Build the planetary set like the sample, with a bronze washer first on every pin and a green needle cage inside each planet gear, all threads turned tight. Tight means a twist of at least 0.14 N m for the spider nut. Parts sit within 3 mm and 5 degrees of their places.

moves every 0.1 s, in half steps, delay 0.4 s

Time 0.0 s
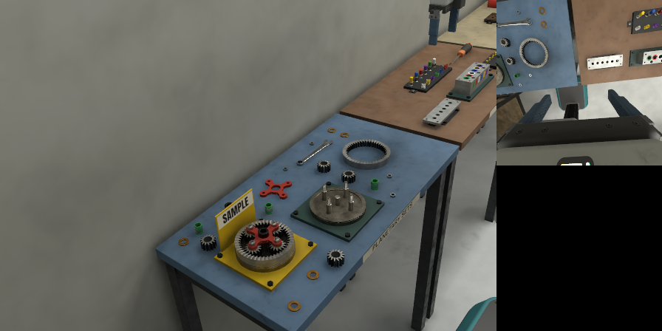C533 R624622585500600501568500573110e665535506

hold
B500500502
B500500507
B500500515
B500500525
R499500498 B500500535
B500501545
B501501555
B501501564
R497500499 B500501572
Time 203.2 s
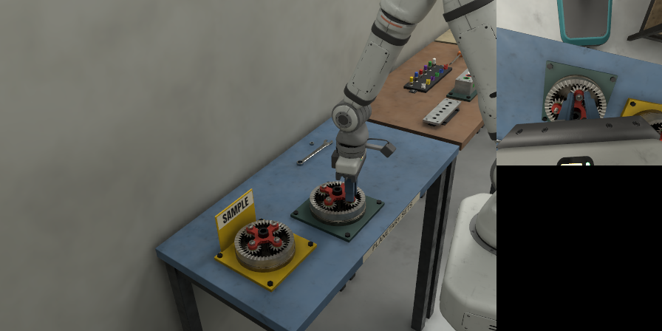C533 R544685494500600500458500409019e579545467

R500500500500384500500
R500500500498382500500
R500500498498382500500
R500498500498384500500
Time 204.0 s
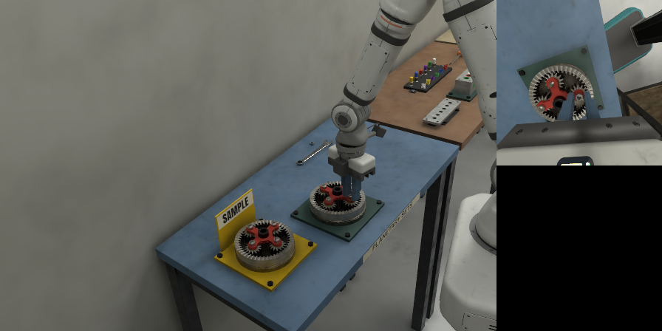C533 R543685494500600500574500432019e579545467

R500500500498384500500
R502500500500384500500
R502500500500382500500
R500500500500382500500
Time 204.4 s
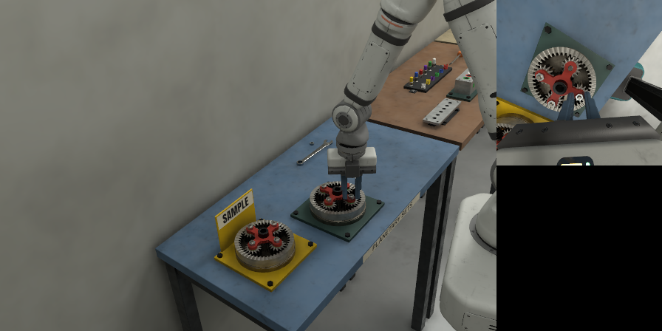C533 R543685494500600500600500499019e579545466

R500500500500382500500
R500500500500384500500
R500498500498384500500
R500500500498382500500
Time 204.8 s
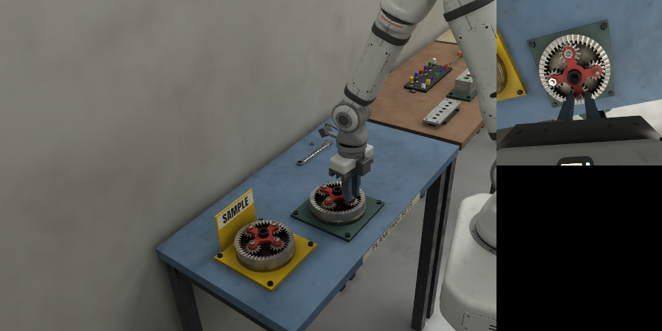C533 R544685494500600500568500574019e579545467

R500500500500390500488
R500500500500430500500
R500498500500472500500
hold
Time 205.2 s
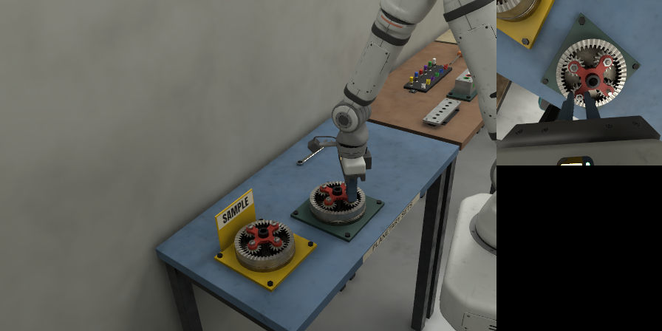C533 R544685494500600500491500600019e579545467

hold
hold
R500500500500508500500
R500500500500548500500
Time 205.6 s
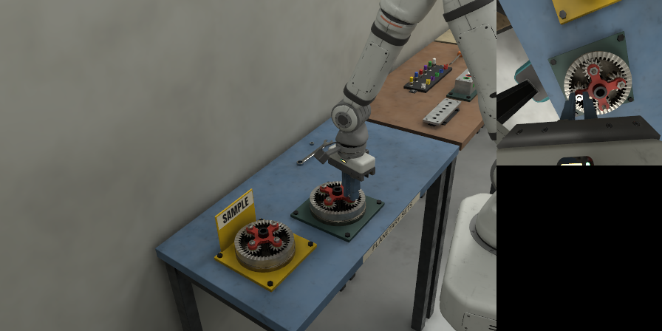C533 R543685494500600500442500581013e579545467

R500500500500592500500
R500500500502616500500
R502500500502620500500
R502500500500620500500
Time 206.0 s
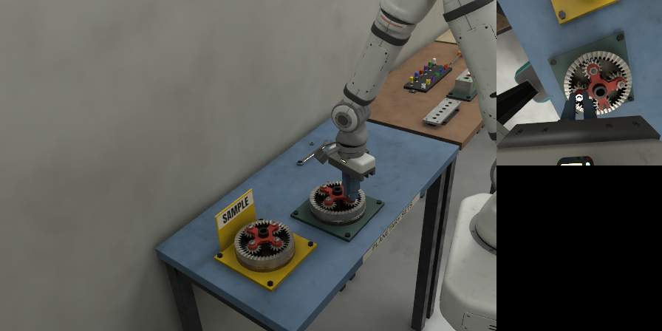C533 R543685494500600500446500584012e579545467

R502500500500622500500
R502500498500622500500
R502500498500622498500
R502498498500620498500
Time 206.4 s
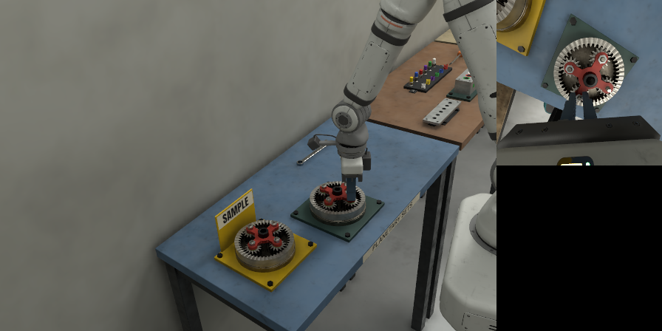C533 R543685494500600500524500597012e579545467

R500498498500620498500
R500498498500622500500
R500498498500622500500
R500498498502620500500
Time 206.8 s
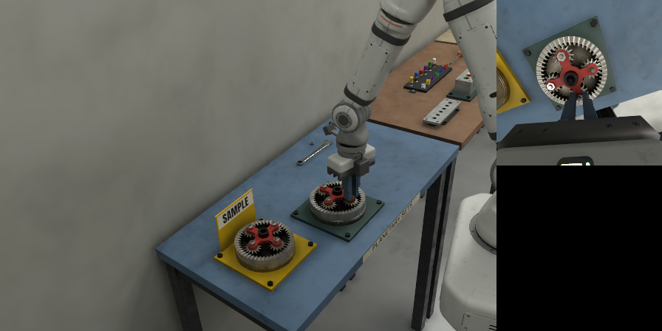C533 R544685494500600500590500544012e579545467

R500498498502620500500
R500498498500622500500
R500498498500616500500
R500498498500590500500
